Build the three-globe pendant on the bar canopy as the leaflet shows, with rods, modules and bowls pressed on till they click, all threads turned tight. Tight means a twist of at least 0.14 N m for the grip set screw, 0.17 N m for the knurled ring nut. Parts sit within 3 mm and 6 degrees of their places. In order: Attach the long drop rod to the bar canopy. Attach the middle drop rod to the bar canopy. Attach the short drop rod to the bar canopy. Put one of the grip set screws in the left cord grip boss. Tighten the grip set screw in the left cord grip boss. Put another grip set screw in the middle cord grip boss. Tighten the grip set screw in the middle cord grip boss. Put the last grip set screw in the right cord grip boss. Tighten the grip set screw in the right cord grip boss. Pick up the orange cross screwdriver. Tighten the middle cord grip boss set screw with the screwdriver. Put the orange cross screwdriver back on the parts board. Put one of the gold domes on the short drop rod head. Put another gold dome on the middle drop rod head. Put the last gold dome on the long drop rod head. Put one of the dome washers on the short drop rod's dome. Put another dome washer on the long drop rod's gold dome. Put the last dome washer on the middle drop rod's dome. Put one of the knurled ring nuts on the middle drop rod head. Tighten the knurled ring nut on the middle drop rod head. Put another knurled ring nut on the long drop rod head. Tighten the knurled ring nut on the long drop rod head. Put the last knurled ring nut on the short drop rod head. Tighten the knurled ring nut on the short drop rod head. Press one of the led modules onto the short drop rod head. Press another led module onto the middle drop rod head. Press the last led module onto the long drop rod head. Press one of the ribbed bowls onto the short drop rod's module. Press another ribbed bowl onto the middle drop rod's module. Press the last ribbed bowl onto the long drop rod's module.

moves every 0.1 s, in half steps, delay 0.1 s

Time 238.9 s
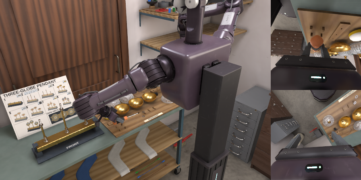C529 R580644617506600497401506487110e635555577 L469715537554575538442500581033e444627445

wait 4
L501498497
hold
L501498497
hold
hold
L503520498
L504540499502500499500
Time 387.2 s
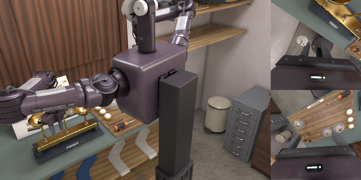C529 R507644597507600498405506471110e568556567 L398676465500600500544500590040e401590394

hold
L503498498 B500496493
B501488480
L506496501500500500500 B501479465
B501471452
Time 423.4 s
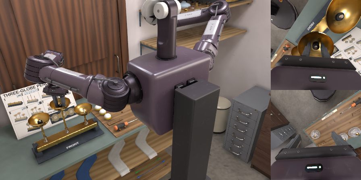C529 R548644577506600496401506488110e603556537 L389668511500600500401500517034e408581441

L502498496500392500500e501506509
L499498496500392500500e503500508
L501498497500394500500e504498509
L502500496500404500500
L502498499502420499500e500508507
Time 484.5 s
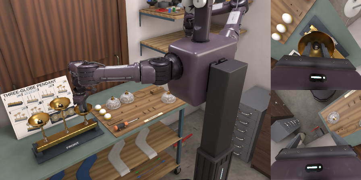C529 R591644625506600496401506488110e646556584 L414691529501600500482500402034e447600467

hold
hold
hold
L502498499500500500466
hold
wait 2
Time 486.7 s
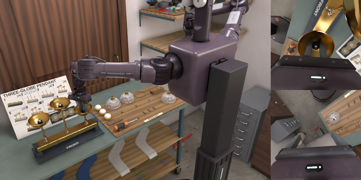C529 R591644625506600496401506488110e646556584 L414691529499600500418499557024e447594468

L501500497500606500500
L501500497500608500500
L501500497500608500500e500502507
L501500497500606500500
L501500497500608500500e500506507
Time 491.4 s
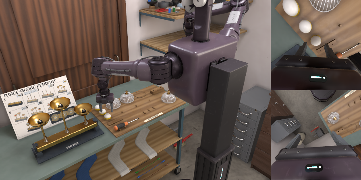C529 R591644625506600496401506488110e646556584 L443715563500600500600500494062e455607500

hold
L501516497
L501536497
L502546499
L502544499
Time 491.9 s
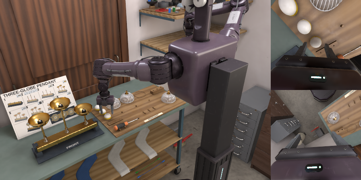C529 R591644625506600496401506488110e646556584 L443720563500600500600500494062e456609501

L501536497
L501524497501500502500
L502512496
hold
hold
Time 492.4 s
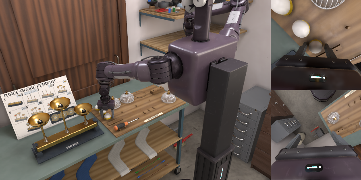C529 R591644625506600496401506488110e646556584 L443728563500600500600500494062e459615504

L501498497500500500460
L501498497500500500460
L501498497500500500460
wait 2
L501498497500500500460
L501498497500500500490
L501498497502500499490
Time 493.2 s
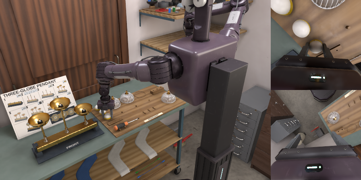C529 R591644625506600496401506488110e646556584 L443728563500600500600500494047e459615504

L501498497502500499490
hold
hold
hold
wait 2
L501476497
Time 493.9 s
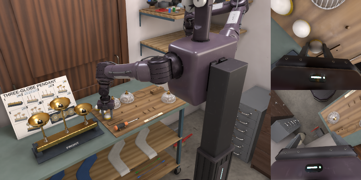C529 R591644625506600496401506488110e646556584 L443728563500600500600500494047e459615504

L499452496
L498426494500496500500
L498410489500490500500
L492400484500478500500
L486400475499466498500
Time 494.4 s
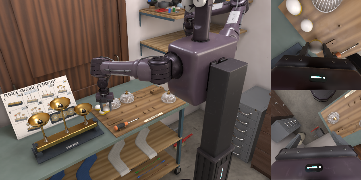C529 R591644625506600496401506488110e646556584 L442710562500600501600500499047e454606498

L478402467499452498500
Re491500504 L473408458500438500500e486460457
L467416450498426501500e490452459
L464426445499416498500e493450457
L461438444499412498500e496458457
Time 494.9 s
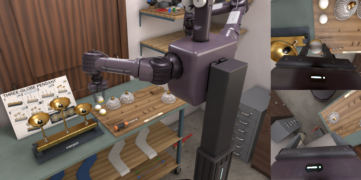C529 R591644625506600496401506488110e646556584 L434683550500600501579500561047e449590480

L462452441500412500500e496476457
L462464441500412500500e497484459
L461474444500412500500e499488465
L462488446500414500500e499498472
L467502450500422500500
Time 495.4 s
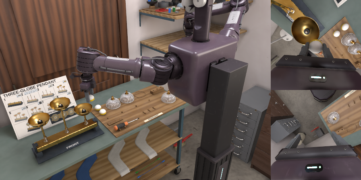C529 R591644625506600496401506488110e646556584 L424674536500600501514499599047e448586469

L480516465500448500500
L492522484498476501500
L498514494498492501500
L502502499500498500500
hold
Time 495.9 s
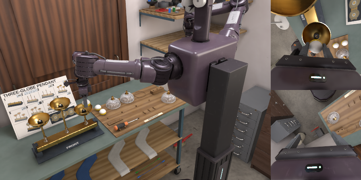C529 R591644625507600496401506488110e646556584 L419678530500600500481500598047e448588464

hold
hold
hold
hold
hold
L491506497
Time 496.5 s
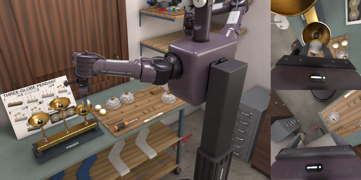C529 R591644625506600496401506488110e646556584 L420678530500600500480500598047e448588464

L480514494
L477516494
L481516496
L491514497
L498512497
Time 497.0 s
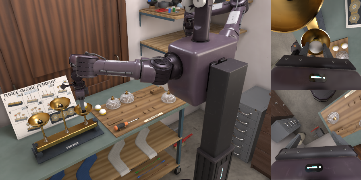C529 R591644625507600496401506488110e646556584 L414682529500600500481500598047e447590466

L503506498
L503500498
hold
hold
L502508499
L502518499
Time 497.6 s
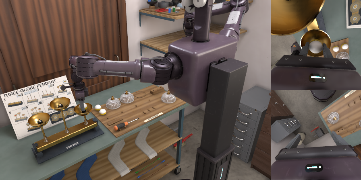C529 R591644625506600496401506488110e646556584 L414684529500600500481500598047e447591467

L502522499
L502528499
hold
hold
hold
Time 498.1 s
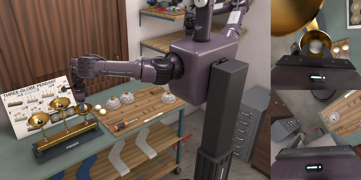C529 R592644624506600497401506488110e646556585 L414686529499600500480500598047e447592468

L502508496
L502498496
L502496499
hold
hold
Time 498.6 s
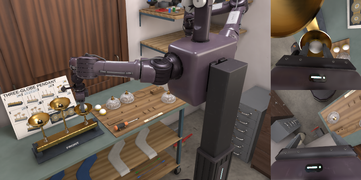C529 R591644625507600496401506488110e646556584 L414686529500600500481500598047e447592467

hold
L502496499
hold
hold
L502498499
L502500499500500500512
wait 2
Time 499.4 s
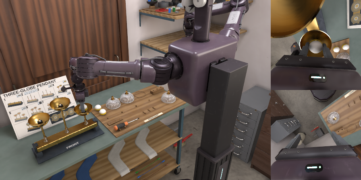C529 R591644624506600497401506488110e646556584 L414686529500600500481500598047e447592467

hold
hold
hold
hold
hold
L503478498
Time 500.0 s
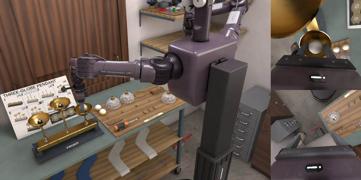C529 R591644625507600496401506488110e646556584 L414686529500600500481500598059e447592467

L503458498500500500504
L506438501
L513430508500504500500
L534452530500512500500e504474521
L553480552500518500500e506476542
